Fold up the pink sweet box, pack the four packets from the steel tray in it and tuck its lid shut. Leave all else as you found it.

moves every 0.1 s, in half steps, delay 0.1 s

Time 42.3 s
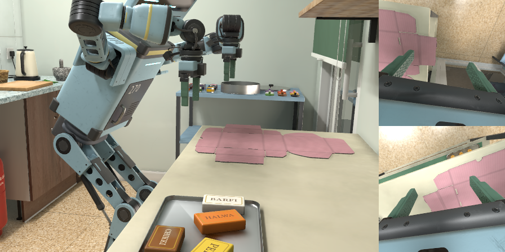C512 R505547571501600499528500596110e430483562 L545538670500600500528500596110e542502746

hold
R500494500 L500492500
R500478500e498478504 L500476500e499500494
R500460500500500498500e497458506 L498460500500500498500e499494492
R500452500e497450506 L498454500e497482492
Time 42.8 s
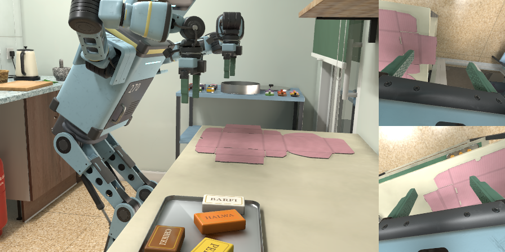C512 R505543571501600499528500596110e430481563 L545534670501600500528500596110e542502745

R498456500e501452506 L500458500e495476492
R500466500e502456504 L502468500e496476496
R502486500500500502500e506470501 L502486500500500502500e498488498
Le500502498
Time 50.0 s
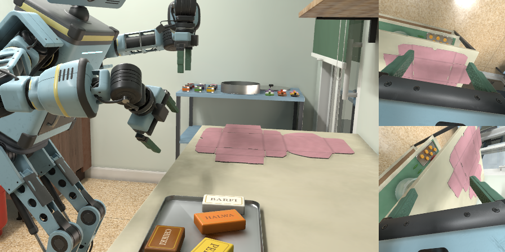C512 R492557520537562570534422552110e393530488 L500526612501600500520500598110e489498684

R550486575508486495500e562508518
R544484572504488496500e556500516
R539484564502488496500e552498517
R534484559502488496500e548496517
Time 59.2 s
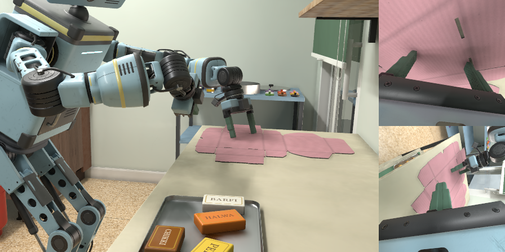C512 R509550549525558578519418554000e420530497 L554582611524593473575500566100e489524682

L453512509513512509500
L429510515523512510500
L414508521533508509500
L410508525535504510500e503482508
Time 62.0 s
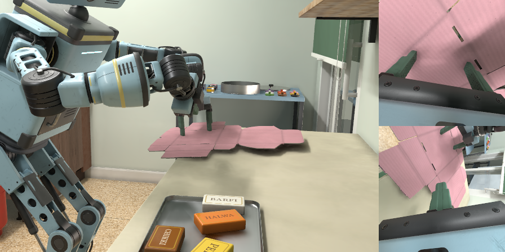C512 R509550549525558578519418554000e420530496 L512583621514599498589489545100e489521697

L500512502490500447500
L502510502490500447500
L504510502491500449500
L504508502491500449500
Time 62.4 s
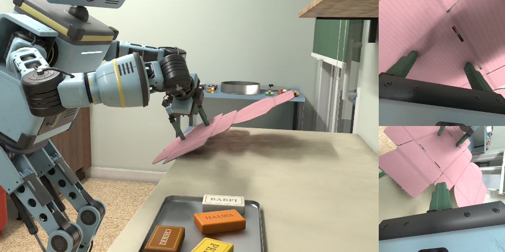C512 R509550549525558578519418554000e420530496 L512582621552585490577458548100e489521702

L504508502492500446500e497524492
L506506501493500448500e497526486
L506506501494500456500
L506504501495500466500
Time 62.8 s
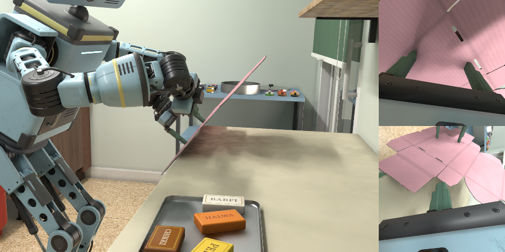C512 R509550549525558578519418554000e420530496 L511582621580558485556435551100e488527701

L508504501496500482500
L508504501499500494500
hold
hold
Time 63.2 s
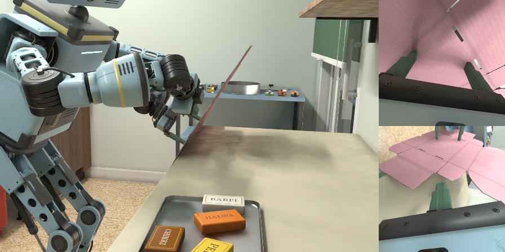C512 R509550549525558578519418554000e420530496 L511582621586547483549430553100e487530700

hold
R519514506
R535526512502500502500
R546534517
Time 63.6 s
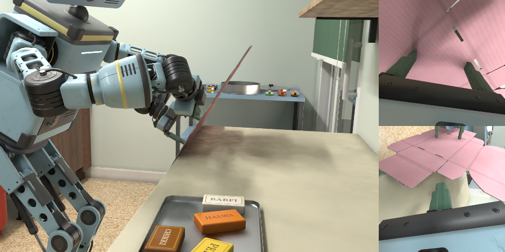C512 R512551550525558578519418554000e421531497 L511582621586547483549430552100e487530700

R548534519502500502500
R534522541
R518506558498502500500
R496492555492508499500
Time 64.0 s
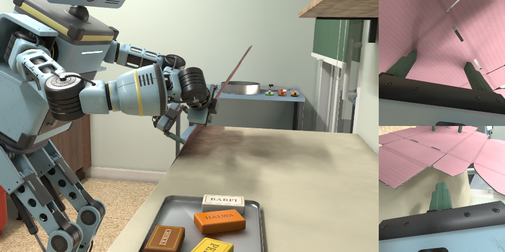C512 R520557557524557579520418553000e430534504 L511582621586547483549430552100e487530700

R478484542486516499500e473480473
R461476530480526498500e457464458
R451472529474530497500
R454472541474530497500
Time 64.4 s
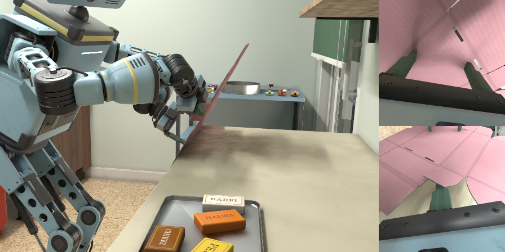C512 R514553566536566566527425560000e425530500 L511582621586547483549430552100e487531700

R468476556476526496500
R491488565478522496500
R511500567480518498500
R528510561482516500500
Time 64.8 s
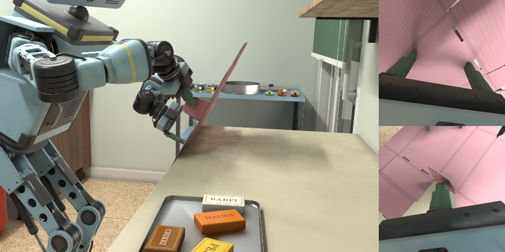C512 R508548578550574545537435567000e426523498 L511582621587547483548430552100e487531700

R540518552482516500500
R544522538482512500500
R543522524486510499500
R527514511492506501500
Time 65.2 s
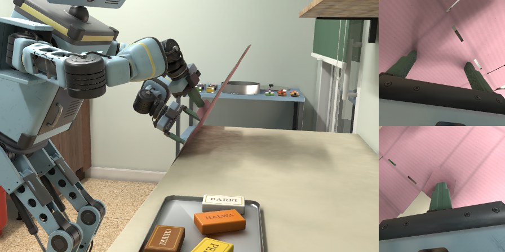C512 R517552588554579529543444571000e440522509 L511582621586547483549430552100e487531700

R508502501
R491486489504496500500e486490483
R480470480510494499500e473486469
R475460470510492503500
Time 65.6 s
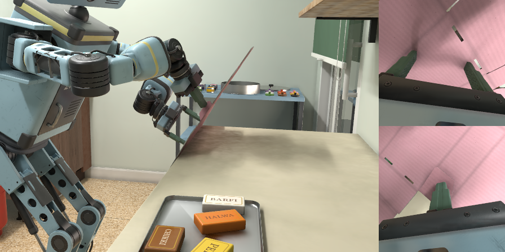C512 R517550588554579529544444571000e442521511 L511582621586548483549430552100e487530700

R475458468507492511500
R487462469495496527500
R501470474482500542500
R508476477477502547500
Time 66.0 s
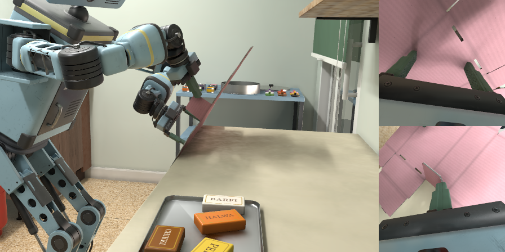C512 R513542581542586530549451572000e438516507 L511582621586548483549430552100e487531700

R506480479478502540500
R503486488487500526500
R502496496
hold
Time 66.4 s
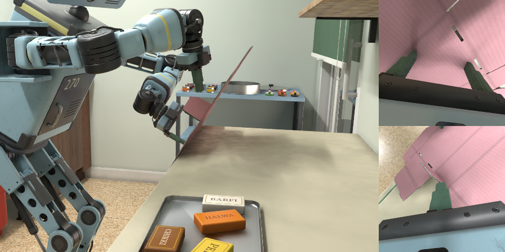C512 R513538578519596518559474577000e448507517 L511582621586548483549430552100e487531700

hold
hold
hold
hold
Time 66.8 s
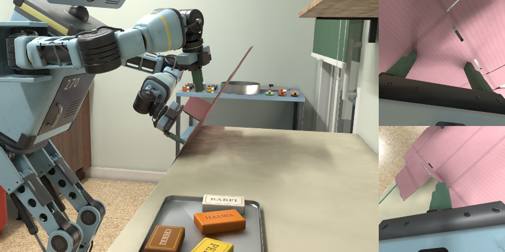C512 R513538577520596518559474577000e448507517 L511582621586548483549430552100e487531700

hold
R502502502
hold
R502502500
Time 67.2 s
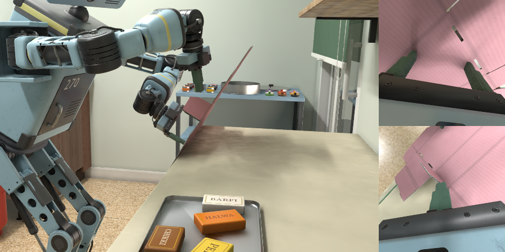C512 R513538578520596518559474576000e448507517 L511582621586548483549430552100e487531700

hold
R504502500496492504540
R504502500493476515540
R506502501489460525540
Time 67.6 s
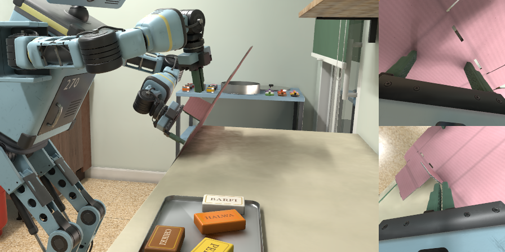C512 R514538578516597517556477580012e448507518 L511582621586548483549430552100e487531700

R508504501485446532531
R504514502485446532500e540480574
R496532502489458525500e526490554
R486550503491474515500e510500521
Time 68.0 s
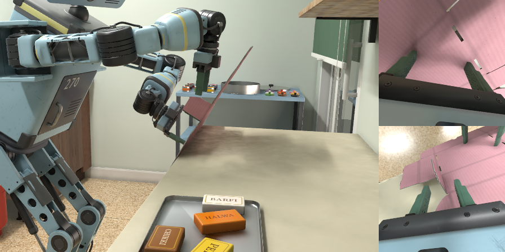C512 R514540578489599507526496596050e456504531 L511582621586548483549430552100e487530700

R478570502e497520488
R478566502e492528477
R482546504500500500500
R488524503
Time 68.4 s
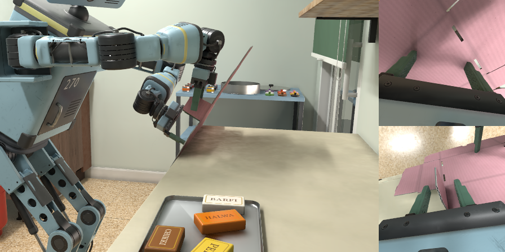C512 R510553578484599503518500598050e457507532 L511582621586548483549430552100e487530700

hold
hold
hold
hold
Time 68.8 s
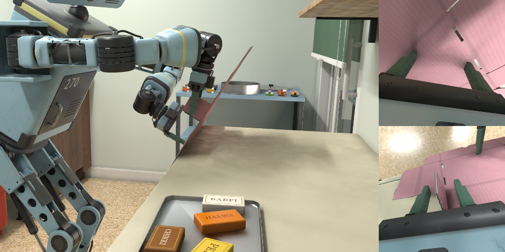C512 R508555579484599503518500598050e456508530 L511582621586548483549430552100e487530700

R502502500500500500460
R502502500500500500460
R502500500500500500460
R502500500500500500473
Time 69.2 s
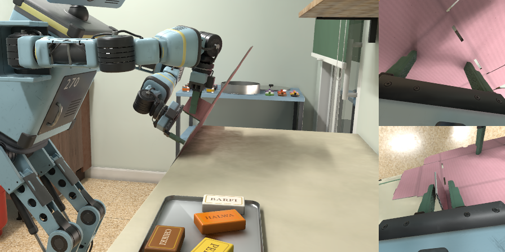C512 R509555579484599503518500598020e456508530 L511582621586548483549430552100e487530700

hold
hold
hold
hold
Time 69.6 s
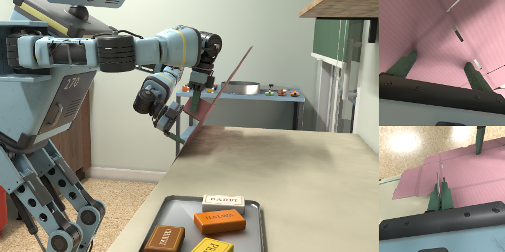C512 R509555579484599503518500598002e456508530 L511582621586548483549430552100e487530700

R512512497499500492500 L484484506501498512485
R523524494496502482500 L457466510503496528500e507470511
R530536495493502475500 L432452505507496546500e511456505
R532544495493500467500 L424452500506496556500
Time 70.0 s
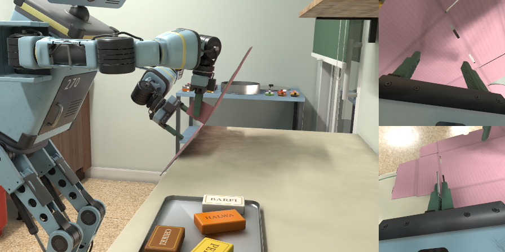C512 R512559578491600501519500598002e456509530 L505578622579560485558437552085e488527701

R530552495492500465500 L439470498489480545500
R526558495493500467500 L464494500469460529500
R520560498493500469500e486522479 L476508498460450518500
R512558499495498470500e486522479 L480510500459448516500
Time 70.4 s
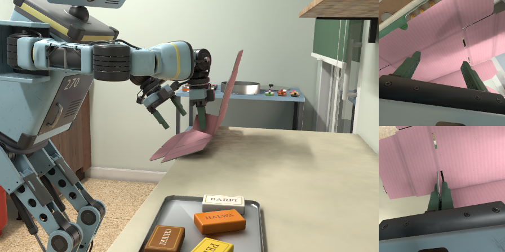C512 R518570577516599496518501598002e453514526 L493573622560579488561464571085e488527701

R506550499495498474500 L478508500459448516500
R502540500496500480500 L478508500457448514500e485546508
R500522500 L480508500457448514500e483544510
R498510500500500498500 L480510502459450516500
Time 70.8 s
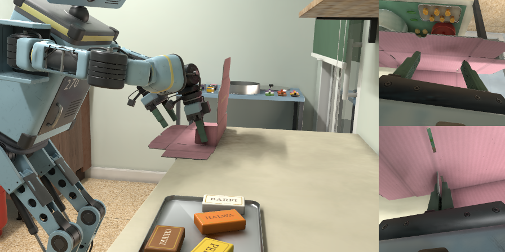C512 R519578578533594493518501598002e451518523 L488574622556581485529497596085e485537702

L480510500459450516500
R498508500502500502500 L478510500459448514500
L478508500459448514500
L478508500459450516500e471546509
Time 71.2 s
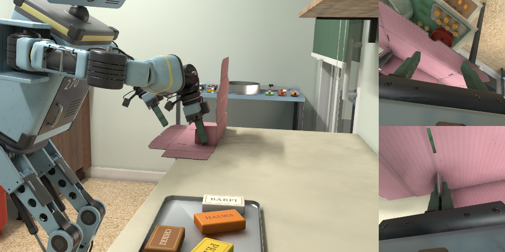C512 R519579577534594493517501598002e451519522 L484576622553582480490529595085e480549704

L480510500457450516500e469544509
L480510500457450514500e463550510
L480508500459448514500e460552504
L480506500461450514500e458548502
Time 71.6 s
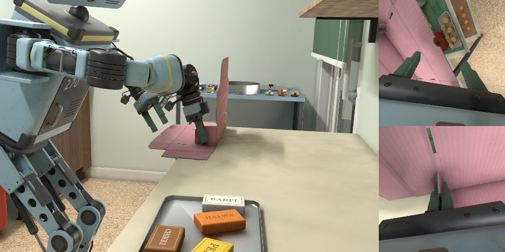C512 R519579577535594493518501598002e451519522 L479578622552581474452553570085e472560706

L482508500467458513500e462540504
L486506499473468511500e470532503
L494504499484482506500
hold
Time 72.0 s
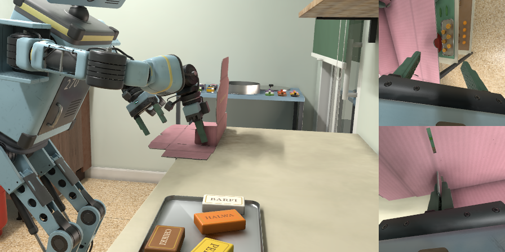C512 R519579577535594493518501598002e451519522 L475579622552580470430560539085e464569707

hold
R500514500500500504508 L482520504499500494500
R500522498 L469542507497500490500e460528520
R498532498 L471560507497502492500e437544529
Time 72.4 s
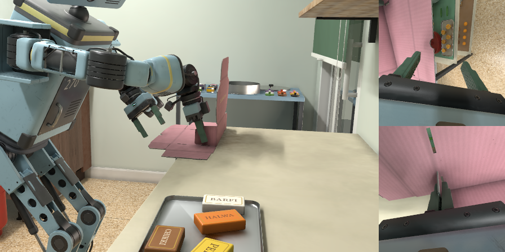C512 R519579578534594493518501598003e451519522 L473582623555578470432563537085e462570707

R500536498 L484568504499502494500e425546530
R500534498 L500564500500500496500e434534525
R502532498 L510550497e453522517
R502534498 L510528499e475512509
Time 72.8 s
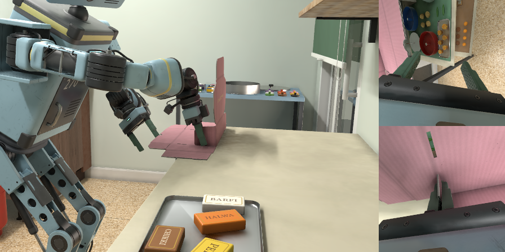C512 R519581578535594493517501599003e451520522 L470596623558575469434566537085e448579713

L506510499
hold
hold
hold
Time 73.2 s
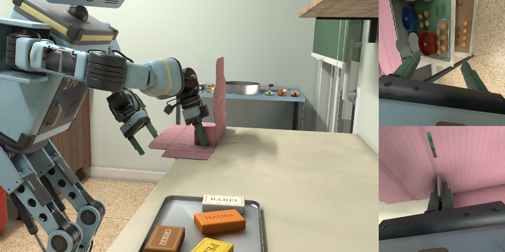C512 R519581578535594493517501598003e451520522 L470598623558575469434566537085e445581714

hold
L506500499
L508502497
hold
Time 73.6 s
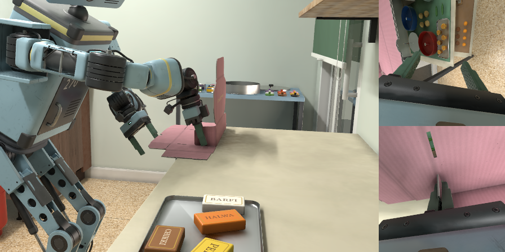C512 R519581578535594493517501598003e451520522 L471598623558575469434566537085e445581714

hold
L504500500
hold
R502534498502502504490 L508494499
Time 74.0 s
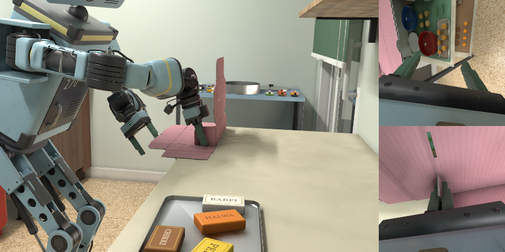C512 R519581578535594493517501598003e451520522 L471598623558575468434566537085e445581714

L516478496
L521462494
L527446493e532488475
R500534498500500504500 L535438490500500502500e541484470
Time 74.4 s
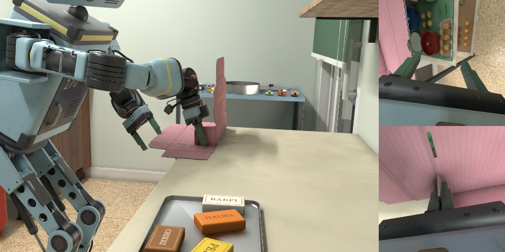C512 R519581578535594493518500598002e451520522 L473592623558576469434565537084e447580712

L547438487503502508500e547478465
L555446488503504512500e549474465
L563456491506504516500e547472469
L567472491506502519500e541472472
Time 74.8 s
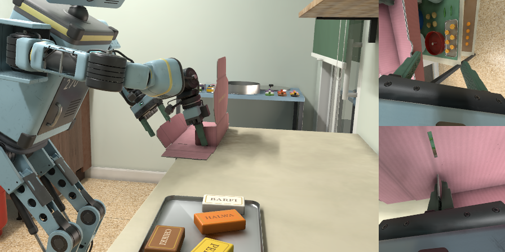C512 R519581577535594493519501598002e451520522 L482579622553579469431561539085e456576706

L573490488506500517500e534474478
L573512488505500512500e523482488
L567534491503500508500e510492497
L554544492501500506500e502498504
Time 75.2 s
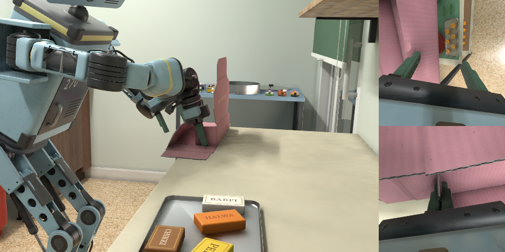C512 R519581577535594492519501598002e451520523 L496578619543586471426552543085e463571701

L534540499502498504500
L520538502
R496534500 L516542502
L514546503
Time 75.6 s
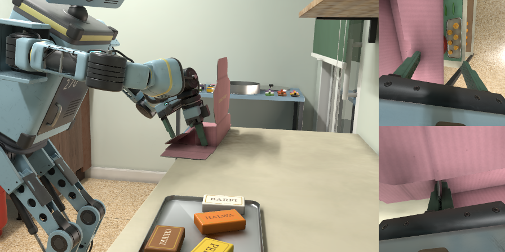C512 R519581577535594492520501598002e451520523 L500581618544585470427553542085e463570702

L512550503
L510550503
hold
hold
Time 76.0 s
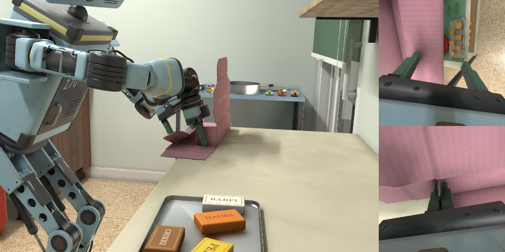C512 R519581577535594492520501598002e451520523 L501583618546583469428556541086e462571703

L506542503508498515500
L506542503
hold
hold
